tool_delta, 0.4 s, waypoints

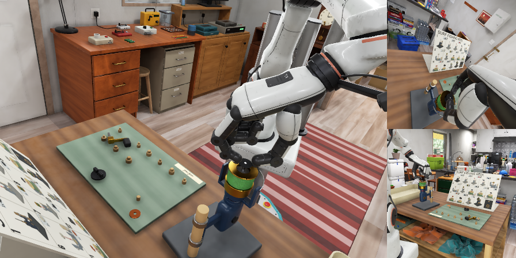R 142 304 385, -1 100 1, -100 -1 9, 6, tips 24 46 155, 25 84 157, 9 62 94, -14 60 83, -31 58 75. Base. Camera 520, 8 53 84, 99 -15 0

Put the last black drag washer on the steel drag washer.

R499500509501501500494t500503499i501496498m500500500r500501498l501500500 B500500500
